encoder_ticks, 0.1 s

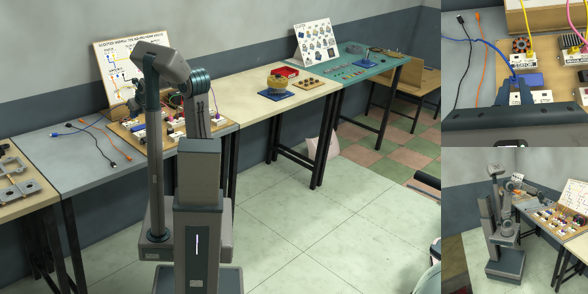R joints -32 3 6 114 5 28 -9, 463 321 966, 43 39 -82, 67 -74 0, 17. Torso joints 346. Base. Camera -1247 -33 1808, 86 -2 -50, 0 -100 4
1688,2083,2115,3347,2108,2363,1951,17,346,0,0,2048

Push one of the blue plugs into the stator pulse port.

1690,2145,2113,3355,2134,2242,1915,0,346,0,0,2048
